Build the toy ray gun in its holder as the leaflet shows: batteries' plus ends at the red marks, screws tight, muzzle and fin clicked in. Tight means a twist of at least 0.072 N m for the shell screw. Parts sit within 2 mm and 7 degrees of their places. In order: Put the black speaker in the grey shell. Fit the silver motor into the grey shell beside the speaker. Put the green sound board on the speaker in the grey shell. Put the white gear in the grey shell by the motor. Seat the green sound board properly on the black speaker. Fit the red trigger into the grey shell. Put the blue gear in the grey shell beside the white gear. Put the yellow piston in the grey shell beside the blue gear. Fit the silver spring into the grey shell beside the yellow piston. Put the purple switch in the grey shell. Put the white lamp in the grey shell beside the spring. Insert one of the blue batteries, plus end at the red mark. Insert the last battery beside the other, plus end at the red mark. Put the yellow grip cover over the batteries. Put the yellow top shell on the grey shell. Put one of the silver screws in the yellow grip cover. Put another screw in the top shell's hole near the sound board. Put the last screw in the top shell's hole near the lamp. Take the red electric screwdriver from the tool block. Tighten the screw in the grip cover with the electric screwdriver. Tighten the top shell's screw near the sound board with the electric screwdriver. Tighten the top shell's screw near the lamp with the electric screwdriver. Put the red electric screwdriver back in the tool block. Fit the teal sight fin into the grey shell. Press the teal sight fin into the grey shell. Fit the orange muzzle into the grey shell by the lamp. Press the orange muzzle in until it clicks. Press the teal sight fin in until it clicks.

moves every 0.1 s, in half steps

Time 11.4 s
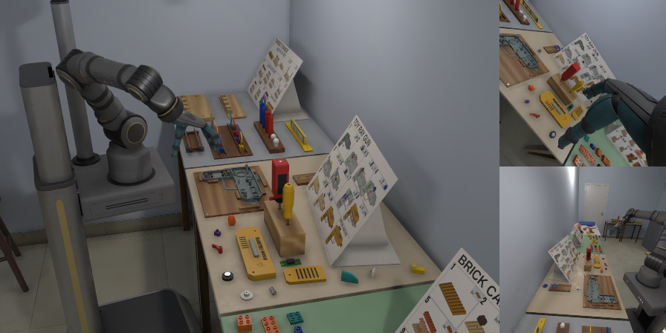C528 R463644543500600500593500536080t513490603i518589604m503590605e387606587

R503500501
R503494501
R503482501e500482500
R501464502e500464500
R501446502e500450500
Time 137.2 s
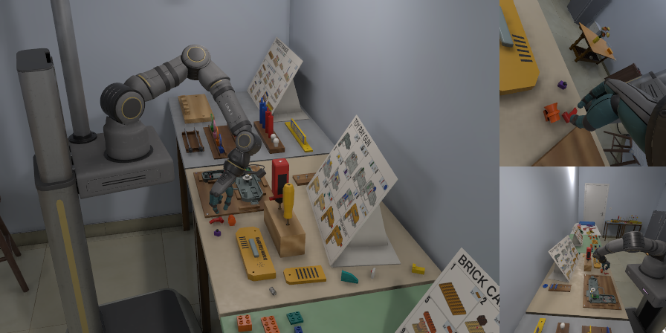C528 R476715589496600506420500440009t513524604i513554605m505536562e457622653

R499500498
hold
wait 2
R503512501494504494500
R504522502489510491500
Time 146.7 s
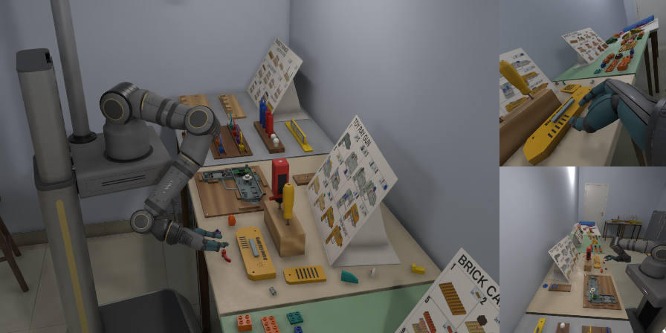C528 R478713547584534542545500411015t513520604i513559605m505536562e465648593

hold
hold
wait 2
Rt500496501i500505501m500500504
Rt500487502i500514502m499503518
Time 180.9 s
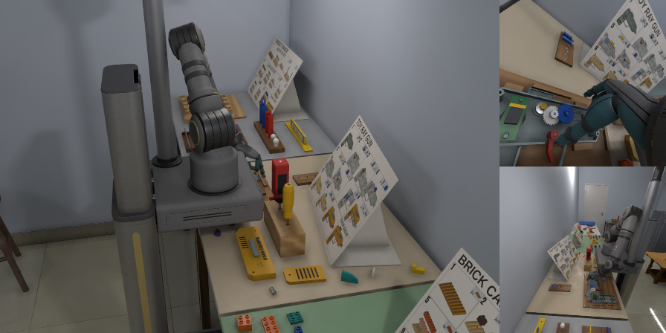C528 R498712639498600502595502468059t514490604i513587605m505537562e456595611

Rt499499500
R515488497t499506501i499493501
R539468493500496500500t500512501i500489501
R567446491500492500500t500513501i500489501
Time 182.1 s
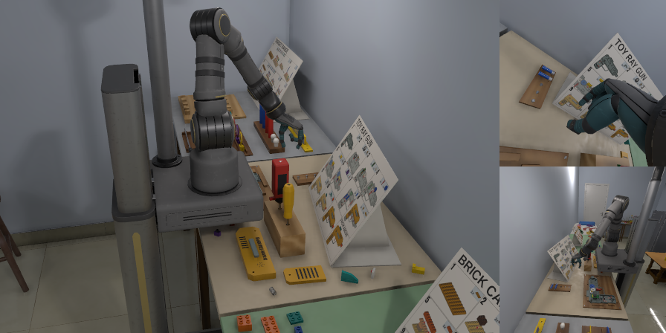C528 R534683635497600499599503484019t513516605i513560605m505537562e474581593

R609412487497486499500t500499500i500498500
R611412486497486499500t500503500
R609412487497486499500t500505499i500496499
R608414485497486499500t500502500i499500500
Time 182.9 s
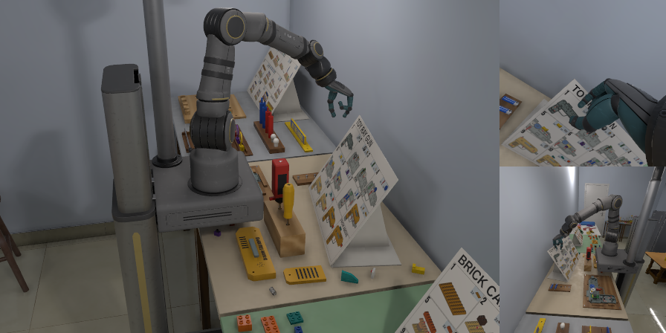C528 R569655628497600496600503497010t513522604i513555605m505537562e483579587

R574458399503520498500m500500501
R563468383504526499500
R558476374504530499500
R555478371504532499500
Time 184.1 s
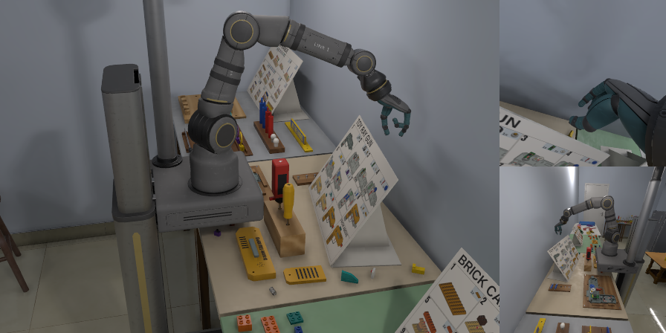C528 R595648574499600499599500485013t513521604i513557605m505537563e494580578

R527526422489432491500
R526528420489432491500
R526528420489432491500
R526528420489430491500
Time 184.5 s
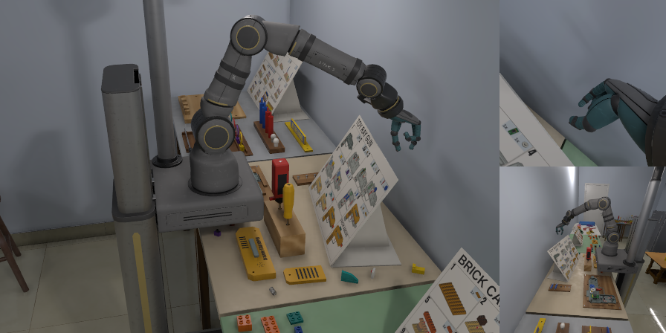C528 R599653560505600493597497524013t513521604i513557605m505537563e500581570

R527528422489430491500
R527528422489430491500
R525530423489430491500
R524530421489430491500
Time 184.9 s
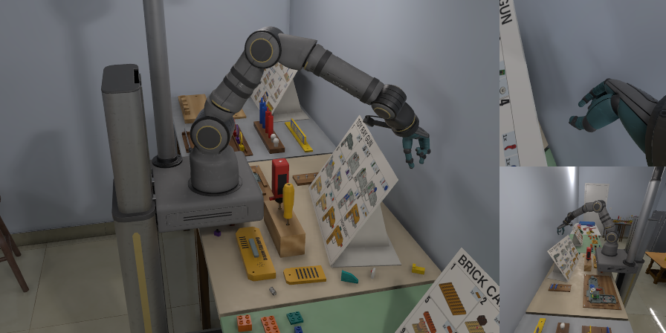C528 R603657549512599490583495556013t513521604i513557605m505537563e509587561

R524530421489430491500
R523532424490432492500
R521536428490432492500
R517548436490438492500
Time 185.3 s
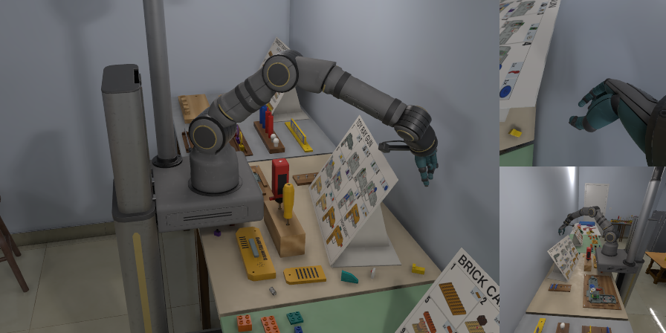C528 R608663535522597491550497587013t513521604i513557605m505537563e520599550

R512564443491450494500
R505584458492468496500
R500608476e525558480
R494624492499496498500e520546491
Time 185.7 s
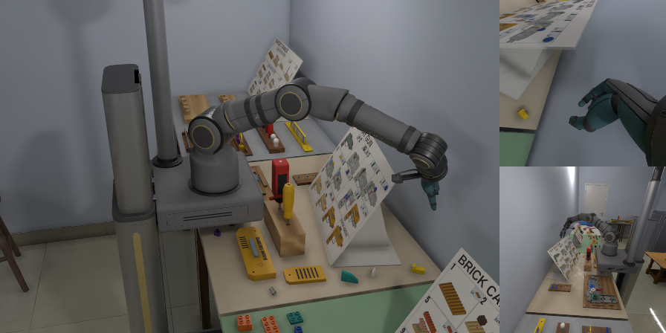C528 R609676527526596492529500596013t513521604i513557605m505537563e526613542

R490634500500502500500
R488636501500504500500
R488636503
R488628503500504500500
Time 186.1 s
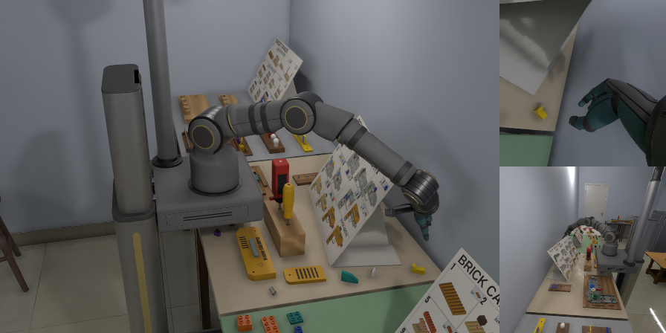C528 R608699527526596492530499596013t513521604i513557605m505537563e529621541

R489612502
R492582503499504498500
hold
R497518502
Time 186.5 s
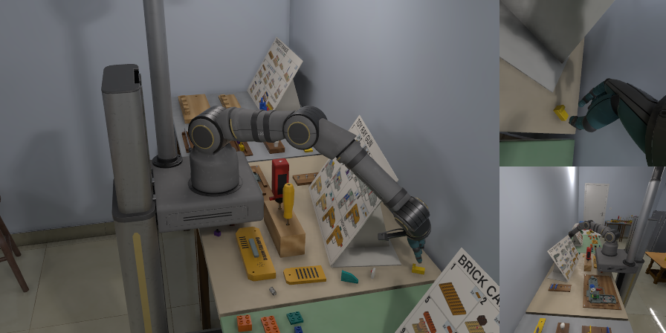C528 R606713527526596492531499595013t513521604i513557605m505537563e530628539

hold
hold
hold
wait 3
R498498501
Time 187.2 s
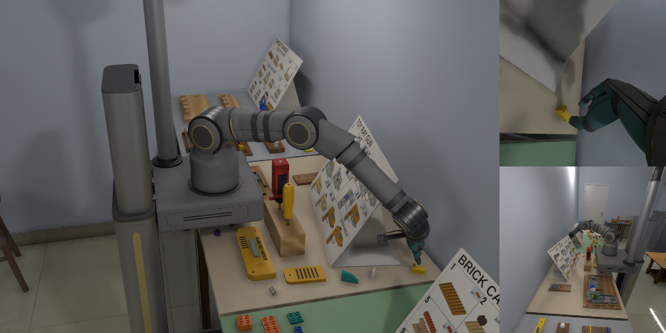C528 R606715527527596492532500595013t513521604i513557605m505537563e530628539

hold
hold
hold
R504522499
R506542498
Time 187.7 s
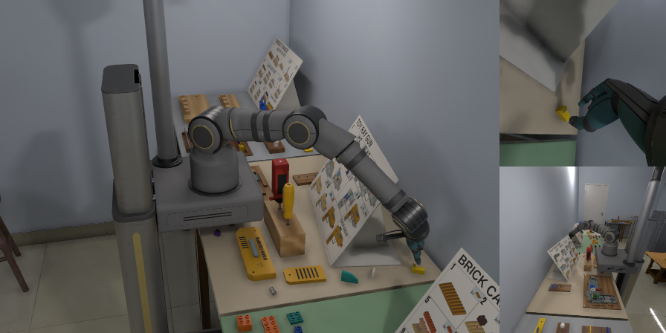C528 R606715528527596491532500595013t513521604i513557605m505537563e530628539

R506554498
R503546498498500501500
R502530499
hold
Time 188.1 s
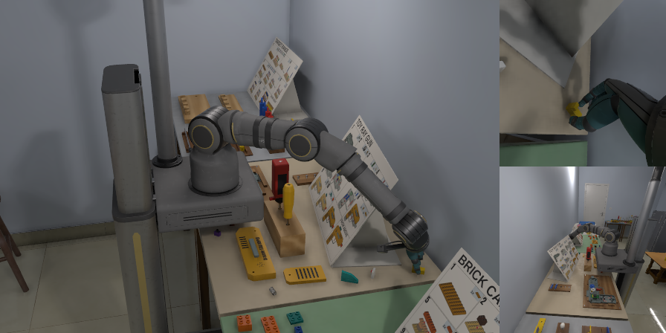C528 R607722527526596491532500595013t513521604i513557605m505537563e531636538

R500504500500500500500
Rt500503500i500498500
R500500500t500505500i500496500
Ri500495500
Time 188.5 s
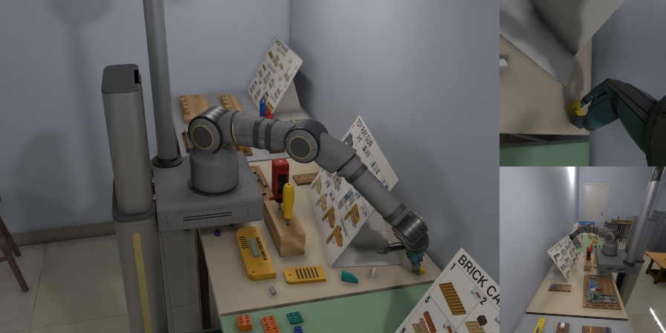C528 R607724527526596491532500595009t513524604i513555605m505537563e531637538

Rt500504500i500495500
Rt500504500i501495500
Ri501495500
Rt499500500i500498500
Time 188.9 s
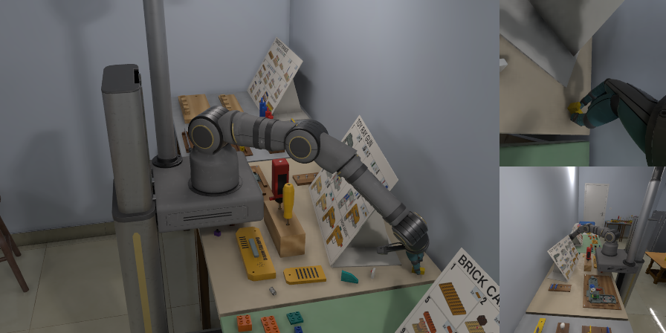C528 R607724527526596491532500595004t513527605i513551606m505537563e531637538

Rt500503499i500496499m500500499
Rt501508497i501492497m500500497
Ri501493497
R500496500t501509498i501492498m500500497
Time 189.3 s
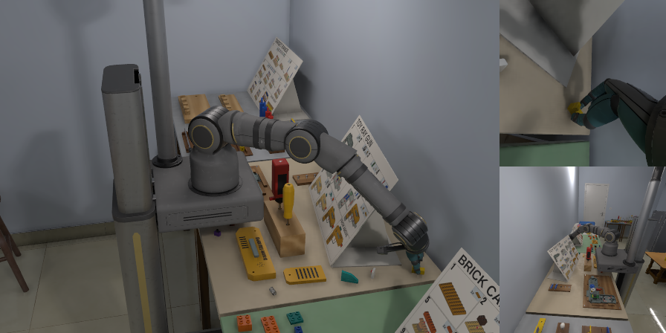C528 R607724527526596491532500595003t513528604i513550605m505537560e531637538

R500484500i501492498m500500497
R500470500
R500460500m500500497
R500458500
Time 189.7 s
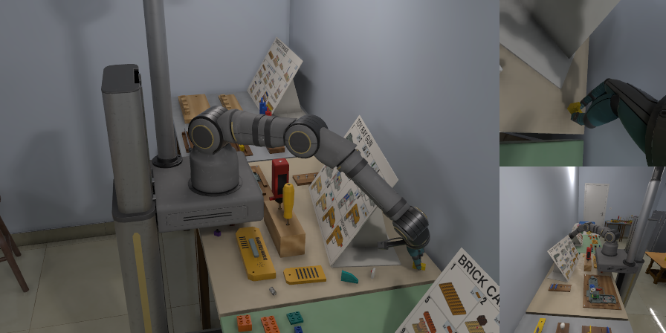C528 R607719527526596491532500595003t513528604i513550606m505537557e531633538

R500470500
R500484500m500500498
hold
hold
Rm500500498
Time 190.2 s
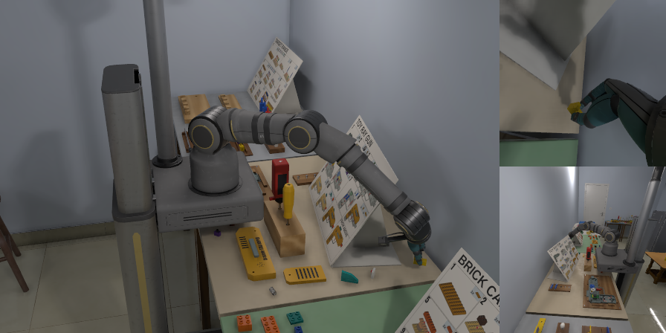C528 R607716527526596491532500595003t513528604i513550606m505537555e531631539

hold
R500482500
R500450500
R500414500
R500384500e486426519
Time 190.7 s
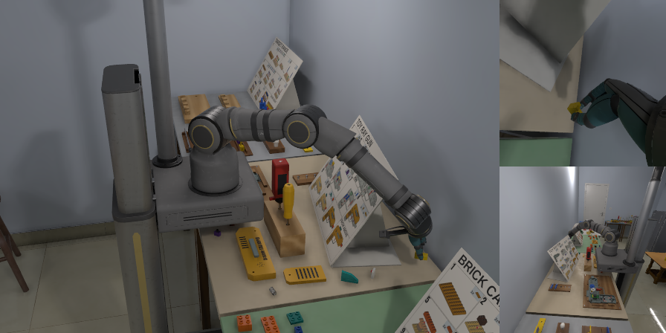C528 R607710527526596491532500595003t513528604i513550606m505537553e530626539

R486374493500494500500
R462380480498486501500
R433408461498474501500
R404444444498462504500
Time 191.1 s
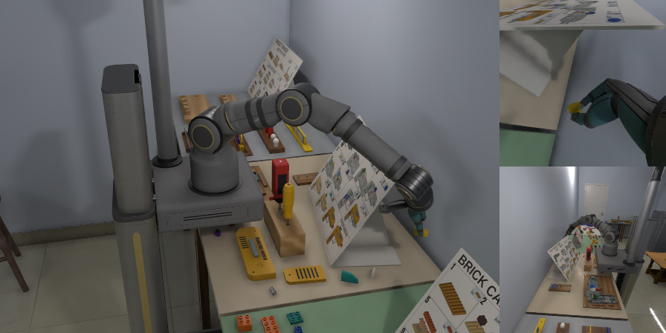C528 R602690524527596492525501597003t513528604i513550606m505537553e525613541

R387474436496452505500
R376490434496448505500
R376498463495444503500
R381500510494440502500
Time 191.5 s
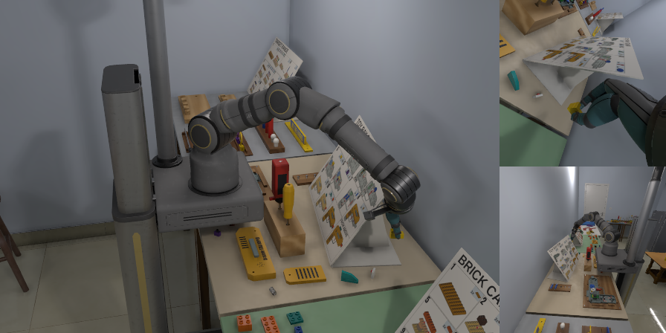C528 R583687515527596497498504600003t513528604i513550606m505537553e520608536

R398500559494440499500
R413500597494442499500
R428500619496446501500e475436563
R436500627496448501500
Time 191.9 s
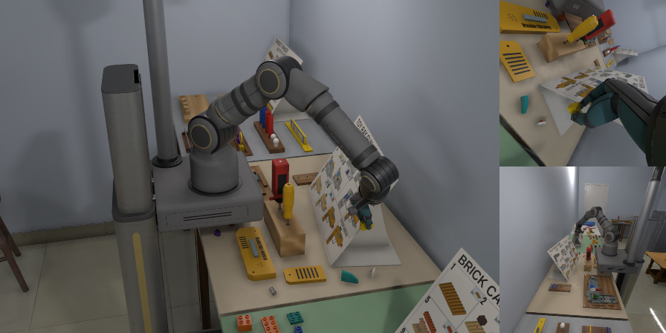C528 R569687525528596502469507595003t513528604i513550606m505537553e514597543

R439502631494450499500e466448554
R439502631496450498500e456452539
R439500631496448498500e455458530
R440500630496448498500e458464531
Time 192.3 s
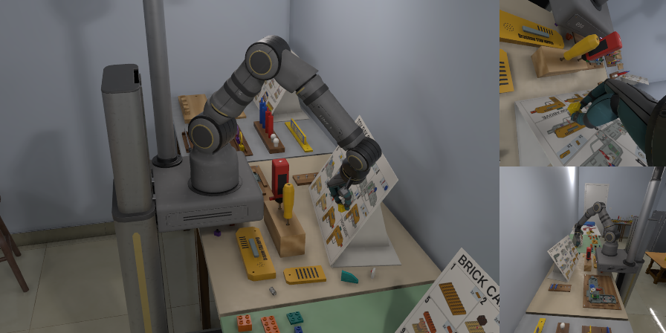C528 R557687550528596508441511580003t513528604i513550606m505537553e508588551

R440500630494450499500e464470536
R440500630494450499500
R442500628496450498500
R442500628496450498500
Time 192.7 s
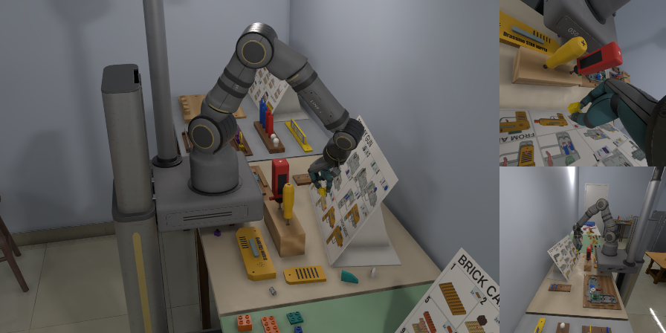C528 R547687571526596512421514559003t513528604i513550606m505537553e502583558

R442500628496450498500
R442500628496450498500
R442500628496452498500
R441500627496452498500
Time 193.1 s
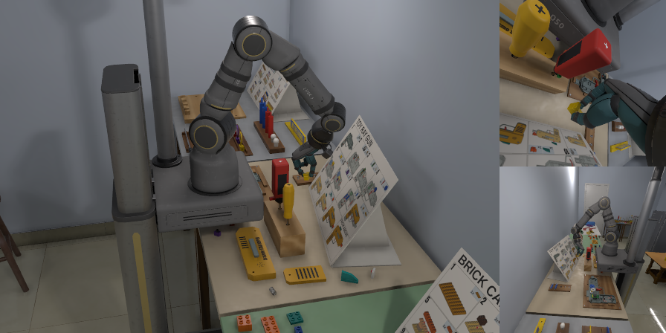C528 R538687593524596517407517534003t513528604i513550606m505537553e499581565

R441498627496452498500
R441498627496450498500
R442498628496450498500
R442500628496450498500
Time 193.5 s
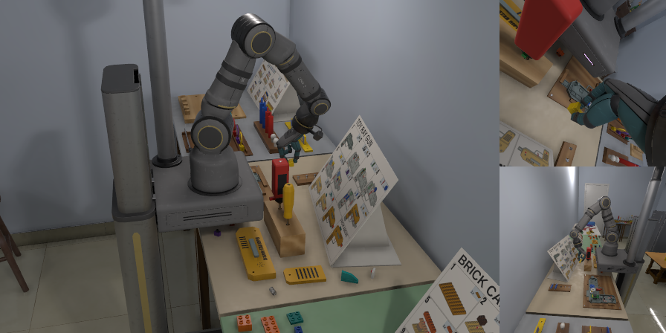C528 R528687615520596520402519505003t513528604i513550606m505537553e501582572

R445500619498456497500
R453498602498462497500
R465498574499472498500
R480498542
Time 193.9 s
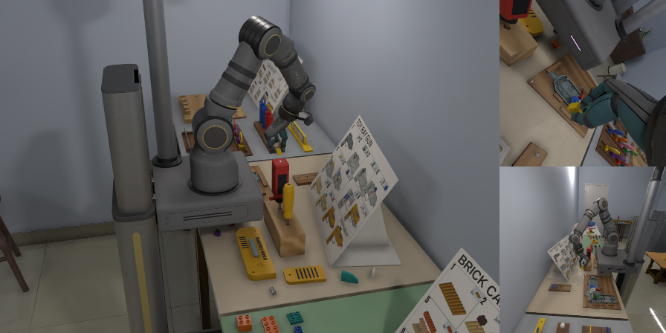C528 R520687633517596522404521482003t513528604i513550606m505537553e505585580

hold
hold
hold
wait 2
R502500496
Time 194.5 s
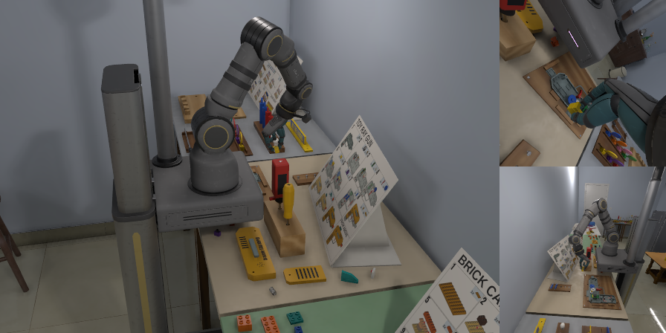C528 R519687636516596523404521480003t513528604i513550606m505537553e506586581

hold
hold
hold
hold
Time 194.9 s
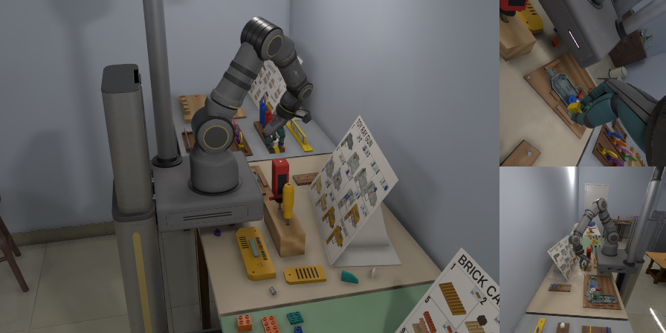C528 R519687635516596523404521480003t513528604i513550606m505537553e506586581

B496500500
B483500500
R499498498 B468499500
B459499500
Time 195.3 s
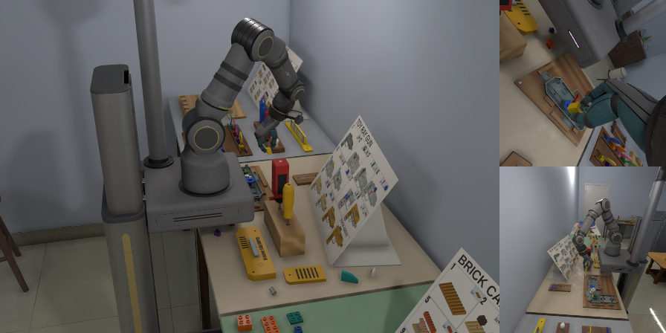C528 R510687633516596523404520480003t513528604i513550606m505537553e499586580

B461499500
B472499500
hold
hold
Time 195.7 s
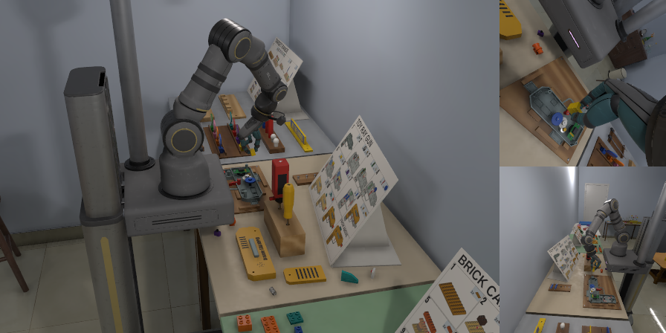C528 R500687631516596523404521480003t513528604i513550606m505537553e487586577

hold
hold
hold
hold
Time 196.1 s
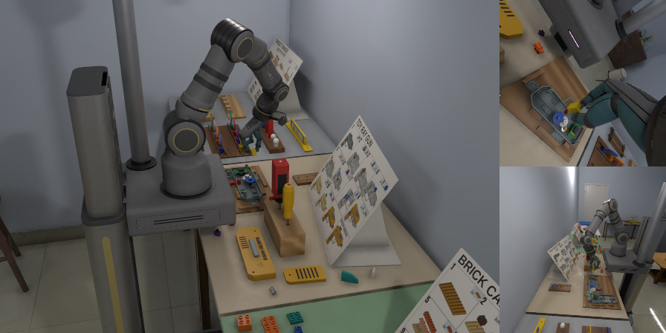C528 R500687631516596523404521480003t513528604i513550606m505537553e488586577

hold
R500528500
R499560498
R499594498
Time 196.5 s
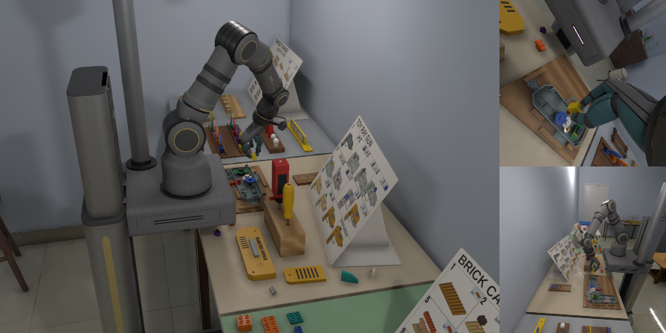C528 R500693631516596522404520480003t513528604i513550606m505537553e490588578

R499610498
R499608498
R497592499
R499558498
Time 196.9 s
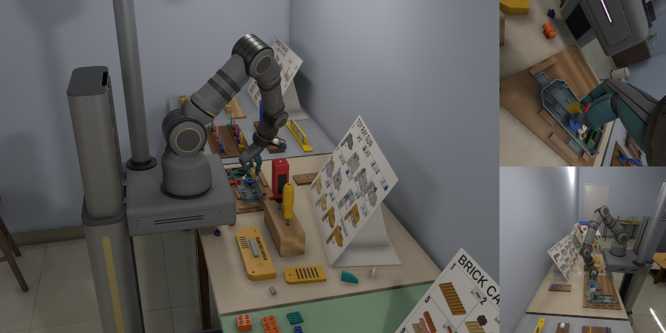C528 R500710631515596522404520479003t513528604i513550606m505537553e500597583

R499528498
hold
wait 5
R500498500
hold
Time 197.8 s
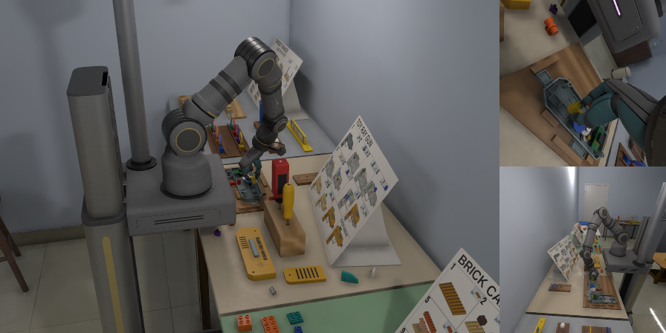C528 R500712631516596523404521480003t513528604i513550606m505537553e502599584

hold
R500514500
R500528500
R502534499
R502530499499500498500
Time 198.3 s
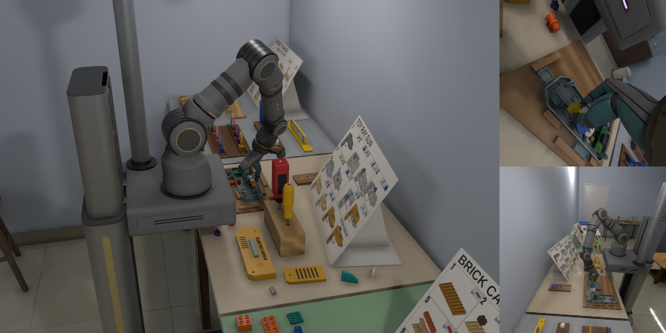C528 R500716632516596523404520480003t513528604i513550606m505537553e503602585

R501524497
R499518498
R497512499
R498506501
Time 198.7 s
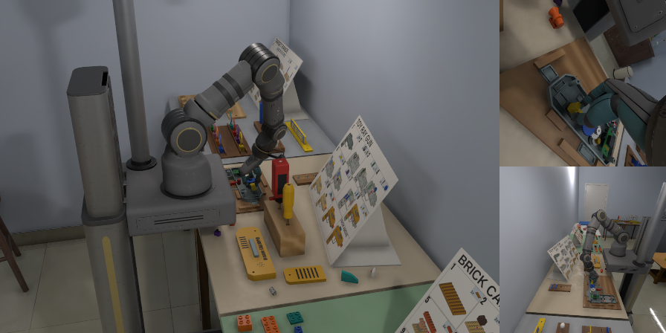C528 R500719632516596522404521479003t513528604i513550606m505537553e504604587

R497502502
R497500502502500503500
R500500500504500517500
R506502498506500530500
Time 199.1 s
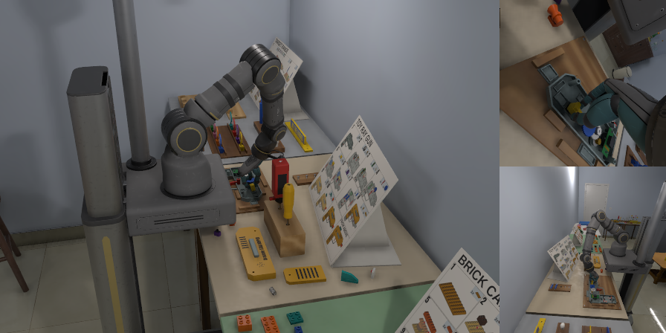C528 R499720632514596523404519480003t513528605i513550606m505537553e505605586

R511504498507500536500
R509506496508500533500
R508504497
hold
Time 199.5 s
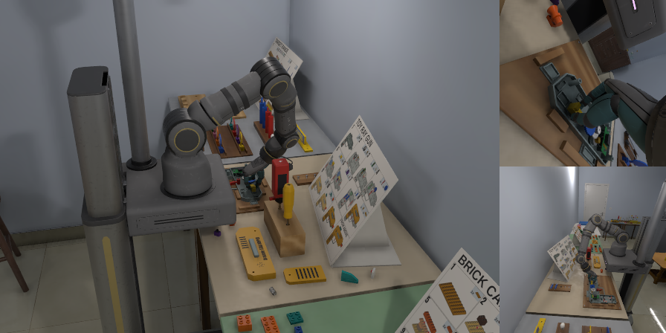C528 R500721632496596527402502480003t513528605i513550606m505537553e511612582

hold
R501500497501500502500
hold
hold
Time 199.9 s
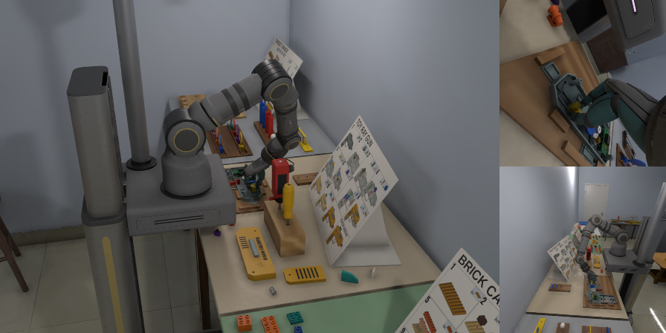C528 R500721632495596527402500480003t513528605i513550606m505537553e512613582

R500498500
Rt501504499i501496499
Rt500499500i500499500
Ri500501500
Rt500498500i500502500
